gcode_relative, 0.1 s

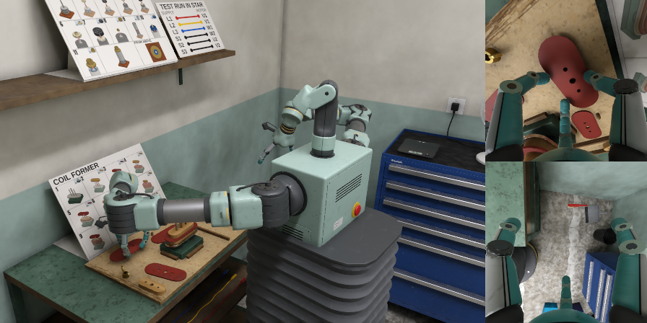R 431 -356 205, 39 -14 -91, -28 -96 2, 142, tips 0 -82 147, 71 41 147, -71 41 147. L 550 304 41, 0 0 -100, 99 14 0, 58, tips 0 39 146, 30 -20 146, -30 -20 146. Camera -520 998 878, 59 -71 -39, -76 -65 1

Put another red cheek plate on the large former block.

T2 G91 G1 X-2.2 Y-2.4 Z23.9 A0.0 B0.0 C0.0 S43.4
